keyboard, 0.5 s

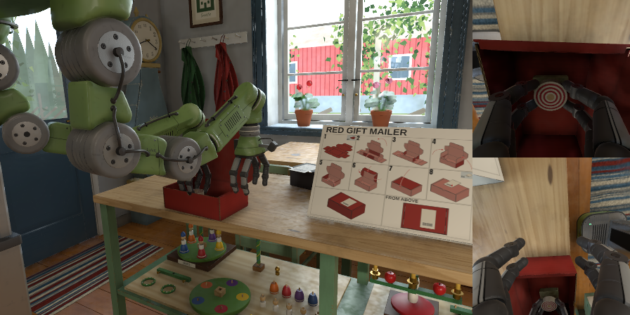R 33 292 977, 0 100 0, -59 0 -81, 81, tips 18 -49 147, 18 48 147, -18 49 147, -18 -49 147. L -151 352 1130, 0 100 1, 56 0 83, 35, tips 18 24 146, 18 -26 147, -18 -29 147, -18 27 147. Base. Camera 403, -1 21 98, 100 3 0

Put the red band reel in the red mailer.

L> f15 s1 x15 thumb 0 -1 -1 index 0 3 -2 middle 0 3 -1 ring 0 -3 -1
